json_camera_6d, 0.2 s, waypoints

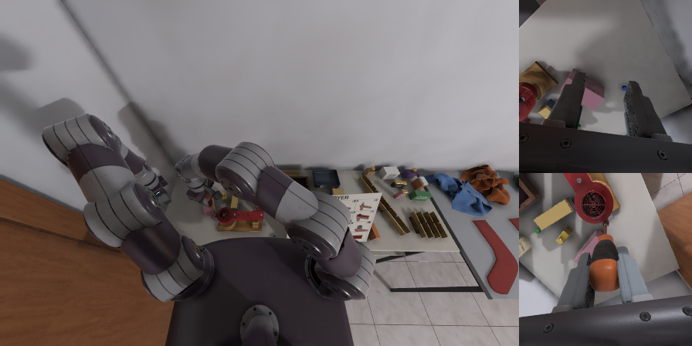R -213 108 720, 0 55 84, -37 78 -51, 29. L -421 108 785, 1 57 82, -68 -60 42, 46. Base. Head 0 56. Camera 1729, 0 -56 -83
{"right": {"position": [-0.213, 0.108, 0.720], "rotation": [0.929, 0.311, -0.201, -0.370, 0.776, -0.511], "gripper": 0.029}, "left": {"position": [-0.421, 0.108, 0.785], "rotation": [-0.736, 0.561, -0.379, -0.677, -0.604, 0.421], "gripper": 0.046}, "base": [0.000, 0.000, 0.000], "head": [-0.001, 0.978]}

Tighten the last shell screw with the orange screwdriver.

{"right": {"position": [-0.213, 0.112, 0.722], "rotation": [0.651, 0.630, -0.423, -0.759, 0.547, -0.354], "gripper": 0.018}, "left": {"position": [-0.421, 0.107, 0.785], "rotation": [-0.736, 0.561, -0.379, -0.677, -0.604, 0.421], "gripper": 0.046}, "base": [0.000, 0.000, 0.000], "head": [-0.002, 0.978]}
